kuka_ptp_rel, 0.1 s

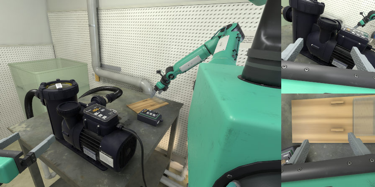R joints 30 124 -69 118 -99 23 41, 347 -678 128, 44 -20 -88, -43 -90 -1, 88. L joints 28 19 -13 107 -84 69 -41, 579 65 241, 14 -99 -7, -98 -15 10, 110. Torso joints 719. Base. Camera 197 288 534, 25 -89 -39, -96 -29 5

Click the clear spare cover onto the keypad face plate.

R: PTP_REL {A1 -0.29, A2 -1.35, A3 -0.19, A4 -3.58, A5 3.56, A6 0.56, A7 -3.44}
